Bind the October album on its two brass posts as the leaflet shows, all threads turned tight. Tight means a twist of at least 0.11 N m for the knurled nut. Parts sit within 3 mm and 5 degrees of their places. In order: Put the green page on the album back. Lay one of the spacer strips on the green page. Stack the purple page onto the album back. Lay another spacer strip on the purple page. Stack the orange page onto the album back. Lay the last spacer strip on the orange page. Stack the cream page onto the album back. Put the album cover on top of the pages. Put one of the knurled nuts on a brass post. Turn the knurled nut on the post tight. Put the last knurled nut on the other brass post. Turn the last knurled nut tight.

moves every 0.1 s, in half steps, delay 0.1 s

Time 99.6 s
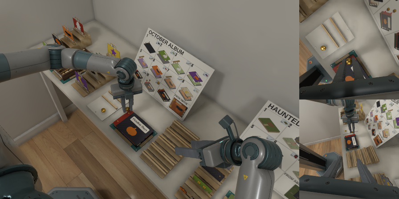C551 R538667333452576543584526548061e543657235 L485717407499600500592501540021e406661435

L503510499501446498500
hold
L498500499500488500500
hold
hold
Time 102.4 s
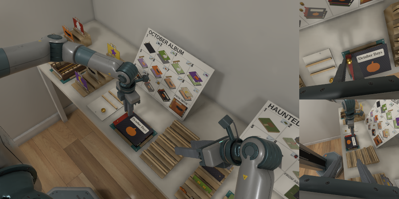C551 R538667334452576543584526548061e543657235 L486721406500600500548500412021e408652438

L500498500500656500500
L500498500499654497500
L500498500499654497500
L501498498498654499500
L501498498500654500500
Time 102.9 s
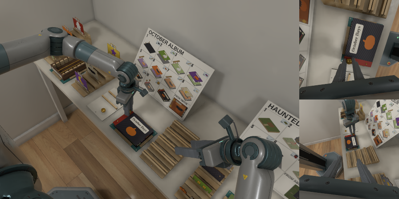C551 R538667334452576543584526548061e543657235 L486721407500600500448500414021e409645441

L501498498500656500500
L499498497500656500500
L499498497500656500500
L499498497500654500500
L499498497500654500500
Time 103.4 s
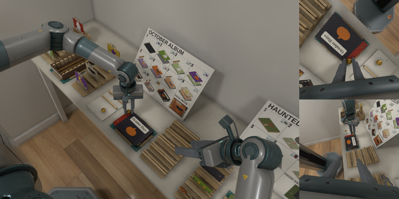C551 R538667334452576543584526548061e543657235 L487721407500600500400500501021e411639442

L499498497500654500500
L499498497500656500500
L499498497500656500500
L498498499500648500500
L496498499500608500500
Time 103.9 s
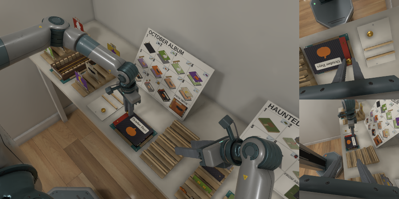C551 R538667333452576543584526548061e543657235 L487721406500600500450500587021e412634442

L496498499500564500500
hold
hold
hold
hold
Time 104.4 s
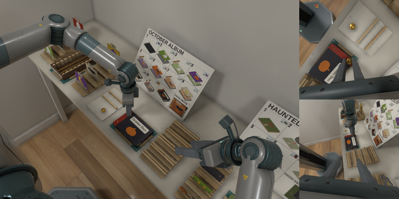C551 R538667333452576543584526548061e543657235 L487721406500600500496500600021e413632443

L497498501500454500510
L497498501500408500508e501508498
L497498501500370500500
L498498499500354500500
L498498499500348500500
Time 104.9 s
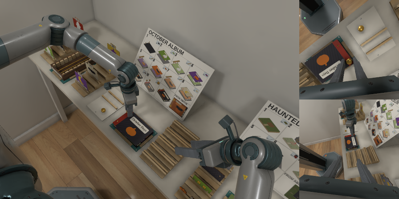C551 R538667333452576543584526548061e543657235 L487721406500600500461500592031e413633442

L498498499500346500500
L497498501500346500500
L496498501500346500500
L496498499501346498500
L496500499501346498500
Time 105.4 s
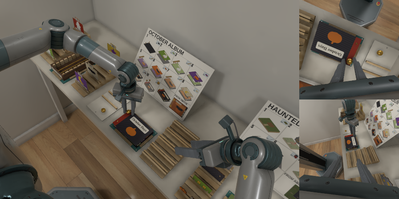C551 R538667333452576543584526548061e543657235 L487721406500600500403499525029e411638442

L498498499501346498500
L497498501498346499500
L497498501498346499500
L497500501500346500500
L496500499500346500500
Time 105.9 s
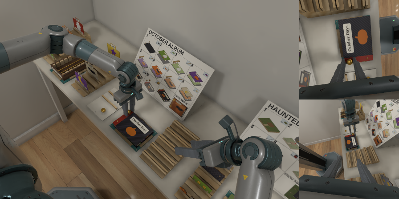C551 R538667333452576543584526548061e543657235 L487721406500600500437500423029e409644441

L498498499500346500500
L498498499500346500500
L498498499500346500500
L498500499500344500500
L496498499500344500500
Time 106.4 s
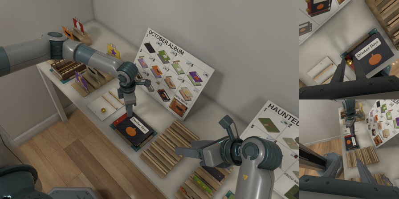C551 R538667333452576543584526548061e543657235 L487721406500600500534500406029e408651439

L496498499500346500500
L496498501500346500500
L497498501500346500500
L498500499500346500500e501536479
L498500499500346500500
